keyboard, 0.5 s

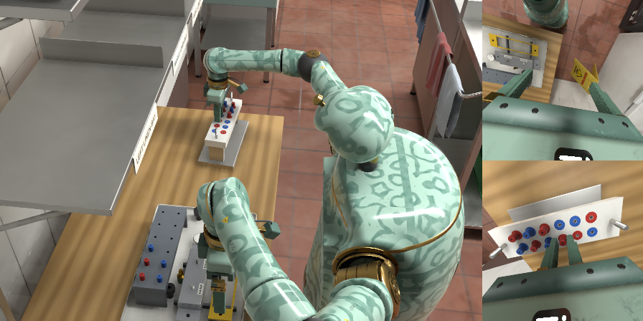R -56 1094 1467, 0 100 0, -22 0 -97, 18. L -18 869 646, 0 100 -1, -11 -1 -99, 110. Base. Camera 1221, 1 66 75, 100 -2 0

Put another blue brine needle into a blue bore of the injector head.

R> a12 r37 s63 z3
